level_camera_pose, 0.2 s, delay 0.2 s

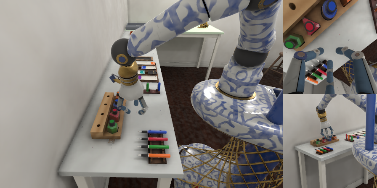R -19 388 466, 10 97 20, 92 -17 35, 38, tips 0 -27 146, 23 13 146, -23 14 146. Base. Camera 471, 1 56 83, 100 -2 0
R495597367510597520592483535038t500500500i500500500m500500500 B500500500

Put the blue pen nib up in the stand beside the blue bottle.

R502597359536593509591463517038
